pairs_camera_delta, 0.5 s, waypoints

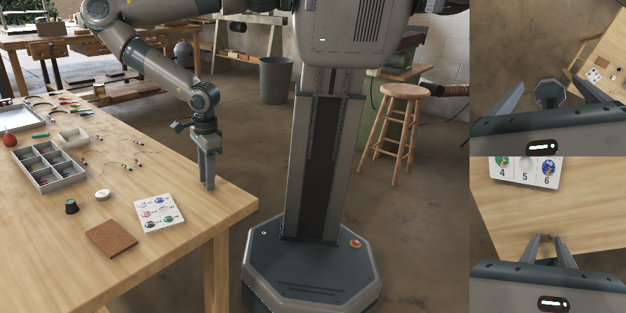R -82 75 959, -1 88 47, -45 -42 79, 40. L 161 -183 378, 0 88 47, -99 -8 14, 128. Camera 528, 1 -88 -47

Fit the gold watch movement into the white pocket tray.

R: position x=+0 y=+0 z=+0 grip=-20 | L: position x=+0 y=+0 z=+0
